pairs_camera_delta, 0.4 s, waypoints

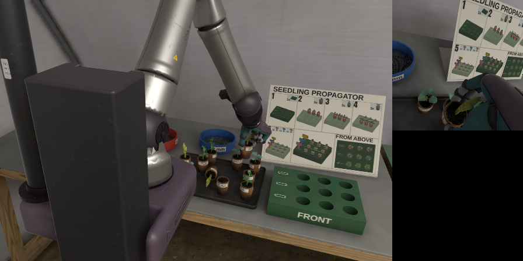R 169 46 1092, -20 79 58, 73 -28 62, 33, tips 15 23 124, 24 71 125, 6 72 125, -10 41 57, -22 42 51. Base. Camera 662, 3 -90 -44

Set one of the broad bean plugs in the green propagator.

position x=+126 y=-9 z=-34 rotation rx=-0.1 ry=+0.1 rz=-0.1 grip=-15 thumb thumb_x=+1 thumb_y=+15 thumb_z=-3 index index_x=-1 index_y=-7 index_z=-2 middle middle_x=+0 middle_y=-7 middle_z=-2 ring ring_x=+0 ring_y=+2 ring_z=-1 little little_x=+1 little_y=-1 little_z=+0 | base forward=+0 left=+0 turn_left=+0.0
